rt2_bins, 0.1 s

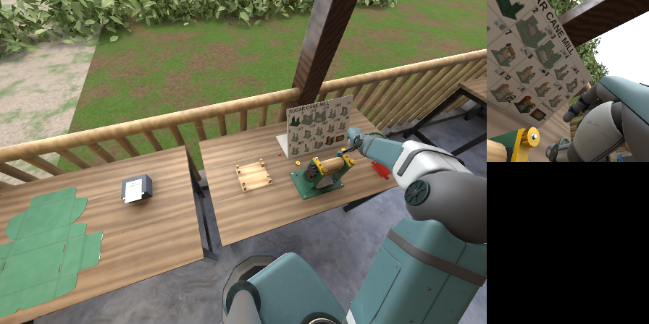R 649 410 1018, 40 -3 -92, 56 80 21, 23, tips 15 21 124, 15 73 125, 6 44 74. Base. Head 60 57. Camera -25 233 1628, 27 47 -84, 86 -50 0

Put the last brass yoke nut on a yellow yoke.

0 128 128 128 120 120 137 196 128 128 128 128 128 128 128 128 128 128 128 128 128 128
